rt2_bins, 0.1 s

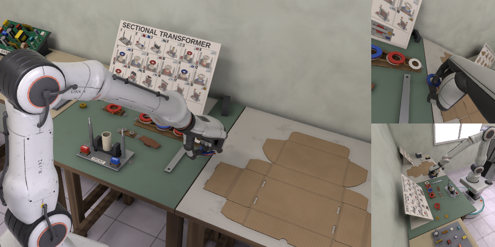R 556 -246 40, 7 -6 -100, 82 -57 9, 0, tips 24 52 154, 26 79 157, 9 64 89, -14 61 79, -31 60 72. Base. Camera -444 -493 899, 77 24 -58, 33 -94 5

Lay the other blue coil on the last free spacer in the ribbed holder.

0 131 127 129 128 128 134 255 128 128 128 128 128 128 128 128 128 128 128 128 128 128 128 128 128 128
